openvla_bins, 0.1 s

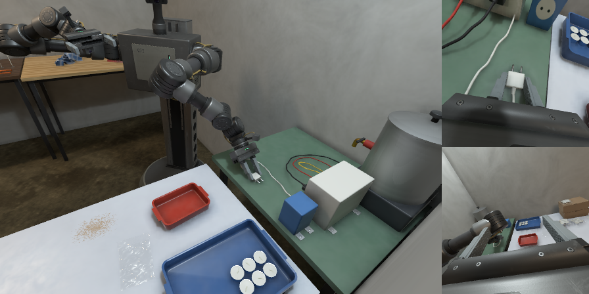R -421 -338 735, 70 50 -51, -71 46 -53, 110. L 134 111 869, 41 91 -6, -79 33 -52, 34. Base. Camera 604, 5 -81 -58

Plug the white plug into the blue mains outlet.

128 128 128 128 128 128 255 128 127 127 128 128 128 48 128 128 128
